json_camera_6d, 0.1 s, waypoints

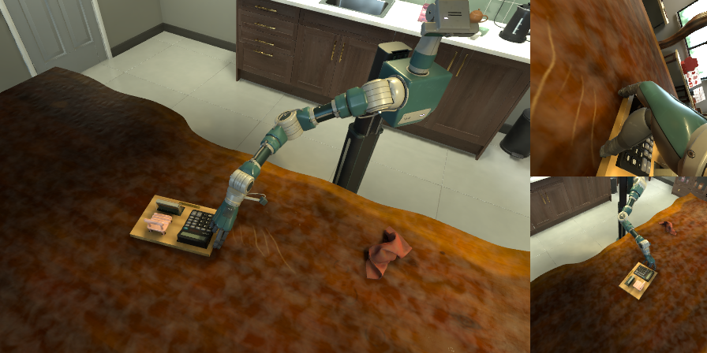R -164 214 1269, -35 60 72, -23 69 -69, 96, tips 15 -12 123, 24 106 124, 9 109 125, -10 40 66, -21 40 59. Base. Camera 1840, 7 -70 -71
{"arm": {"position": [-0.164, 0.214, 1.269], "rotation": [0.906, 0.410, 0.102, -0.234, 0.688, -0.687], "gripper": 0.096, "thumb": [0.015, -0.012, 0.123], "index": [0.024, 0.106, 0.124], "middle": [0.009, 0.109, 0.125], "ring": [-0.010, 0.040, 0.066], "little": [-0.021, 0.040, 0.059]}, "base": [0.000, 0.000, 0.000]}

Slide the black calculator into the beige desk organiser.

{"arm": {"position": [-0.169, 0.212, 1.271], "rotation": [0.903, 0.418, 0.098, -0.243, 0.688, -0.684], "gripper": 0.096, "thumb": [0.015, -0.014, 0.122], "index": [0.024, 0.106, 0.124], "middle": [0.004, 0.105, 0.126], "ring": [-0.010, 0.040, 0.066], "little": [-0.022, 0.040, 0.058]}, "base": [0.000, 0.000, 0.000]}
